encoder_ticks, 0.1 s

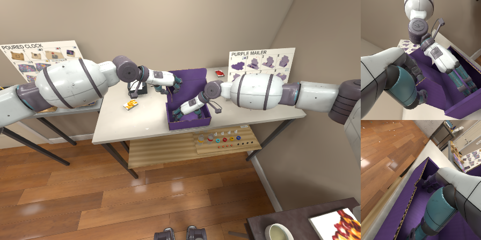R joints 85 46 -98 98 100 -38 -58, 638 -84 869, 18 3 -98, -8 100 2, 119, tips 21 -15 151, 30 130 153, 6 130 154. L joints 83 46 -81 107 84 -34 -36, 687 9 1040, 38 -21 -90, -6 97 -25, 28, tips 22 -38 150, 30 -81 152, 6 -90 153. Torso joints 541. Base. Head -4 53. Camera 137 -5 1511, 60 -4 -80, -7 -100 0
3020,2569,930,3165,3189,1617,1384,119,21,-15,151,30,130,153,6,130,154,2994,2574,1129,3264,3002,1660,1636,28,22,-38,150,30,-81,152,6,-90,153,541,0,0,2048,2002,2648

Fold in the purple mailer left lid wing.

3021,2561,923,3158,3181,1613,1393,109,24,-9,153,30,128,154,7,132,155,3000,2550,1133,3238,3050,1639,1596,3,23,-55,146,30,-73,150,6,-81,152,540,0,0,2048,2001,2648
